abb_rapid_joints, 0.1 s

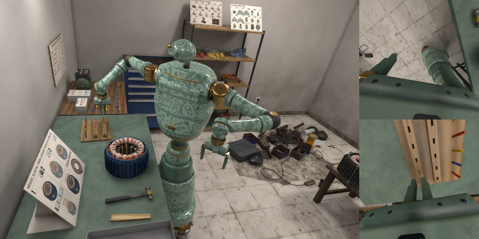R joints 90 117 -118 110 100 -70 -35, 169 -579 917, 0 0 -100, 75 -66 0, 13. L joints 64 81 -64 128 119 -109 81, 338 358 1040, 0 -1 -100, 0 -100 1, 110. Torso joints 400. Base. Camera 1245 585 1772, -78 -38 -49, -49 86 11
T_ROB_R: MoveAbsJ [90.4,117.3,-118.4,110.1,99.5,-70.0,-34.6], vmax, fine, tool0;
T_ROB_R: g_MoveTo 13.5;
T_ROB_L: MoveAbsJ [63.6,81.1,-63.8,128.0,119.1,-108.7,80.9], vmax, fine, tool0;
T_ROB_L: g_MoveTo 110.0;
Set_torso [400.2];
Set_base [0.0,0.0,0.0];

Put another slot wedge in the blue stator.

T_ROB_R: MoveAbsJ [90.6,115.8,-121.4,109.3,96.7,-66.5,-34.2], vmax, fine, tool0;
